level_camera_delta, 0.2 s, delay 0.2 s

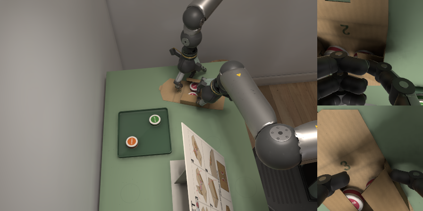R 57 932 755, -7 99 -8, 65 10 75, 51, tips 0 -35 132, 23 103 129, 0 33 133, -23 103 129. L 105 914 656, -33 88 34, -36 21 -91, 0, tips 0 0 145, 23 -11 108, 0 -11 108, -23 -11 108. Camera 955, -5 82 57, 100 6 0

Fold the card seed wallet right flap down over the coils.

R499502497501496499501t500499500i500500500m500501500r500500500 L499508498499500500506t500512505i500500501m500500501r500500501
